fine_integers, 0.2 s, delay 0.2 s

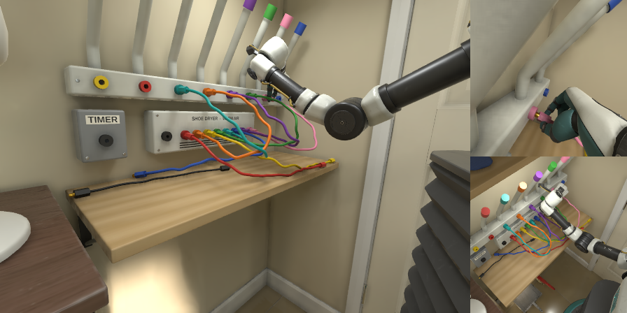R 586 -540 1029, 34 -40 -85, -25 -91 32, 3, tips 16 34 124, 17 60 125, 6 45 62, -10 43 56, -22 42 51. Base. Camera 298 355 979, 44 -88 -20, -89 -45 3
58587,-53956,102943,26943,-2598,5548,308,1645,3434,12403,1706,5983,12508,627,4503,6238,-1046,4294,5591,-2220,4172,5128,0,0,0

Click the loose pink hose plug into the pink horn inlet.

58753,-53826,102907,26964,-2584,5528,0,2325,7629,10009,2477,1858,9890,620,4508,6306,-1054,4298,5546,-2140,4177,5055,2,4,-2
